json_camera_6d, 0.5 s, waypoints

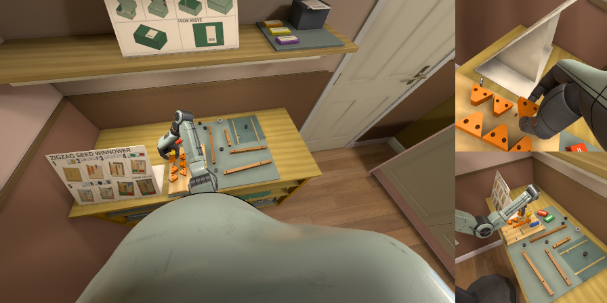R -315 30 859, 3 69 73, -98 15 -9, 16, tips 19 32 148, 21 79 150, 8 55 76, -13 52 68. Base. Head -20 57. Camera 830, 0 -55 -84
{"arm": {"position": [-0.315, 0.030, 0.859], "rotation": [0.172, 0.713, -0.679, -0.984, 0.148, -0.094], "gripper": 0.016, "thumb": [0.019, 0.032, 0.148], "index": [0.021, 0.079, 0.150], "middle": [0.008, 0.055, 0.076], "ring": [-0.013, 0.052, 0.068]}, "base": [0.000, 0.000, 0.000], "head": [-0.350, 0.990]}

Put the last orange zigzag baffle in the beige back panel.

{"arm": {"position": [-0.316, 0.034, 0.865], "rotation": [0.173, 0.716, -0.677, -0.985, 0.143, -0.100], "gripper": 0.001, "thumb": [0.020, 0.044, 0.146], "index": [0.022, 0.067, 0.147], "middle": [0.008, 0.054, 0.076], "ring": [-0.013, 0.052, 0.068]}, "base": [0.000, 0.000, 0.000], "head": [-0.350, 0.990]}
